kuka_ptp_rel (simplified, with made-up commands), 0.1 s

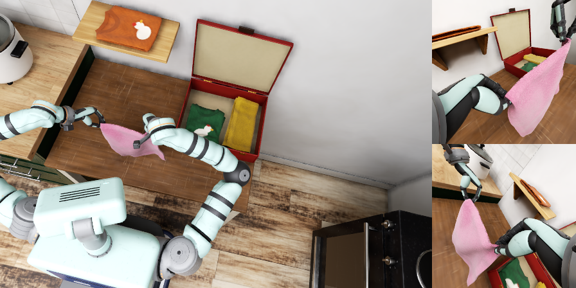R joints 97 45 -41 112 115 -111 91, 457 -1 1115, -7 10 -99, 84 55 0, 0, tips 13 33 105, 19 43 106, 4 38 104. L joints 62 92 -33 126 116 -60 68, 456 187 1043, -14 -51 -85, -97 23 2, 0, tips 15 -40 101, 18 -46 105, 4 -40 103. Torso joints 189. Base. Camera 75 -221 2036, 40 -2 -92, 23 -96 12

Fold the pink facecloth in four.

R: PTP_REL {A1 0.50, A2 0.48, A3 -1.03, A4 0.93, A5 -0.76, A6 0.08, A7 3.13}
L: PTP_REL {A1 1.06, A2 0.52, A3 -0.18, A4 0.35, A5 -0.30, A6 -1.31, A7 1.72}
